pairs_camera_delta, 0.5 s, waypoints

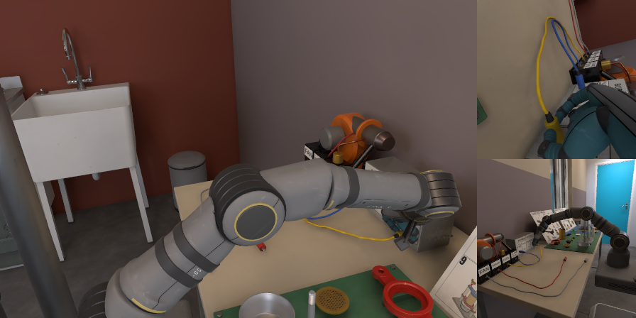R 347 160 751, 45 73 51, -36 -37 85, 5, tips 16 27 90, 16 50 92, 6 38 53. Base. Camera 509, -6 -91 -42

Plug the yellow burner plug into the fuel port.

position x=+3 y=+0 z=-1 rotation rx=+0.0 ry=+0.4 rz=-0.1 grip=-5 thumb thumb_x=+1 thumb_y=+22 thumb_z=-15 index index_x=+4 index_y=-22 index_z=-17 middle middle_x=+0 middle_y=+0 middle_z=+0 | base forward=+0 left=+0 turn_left=+0.0
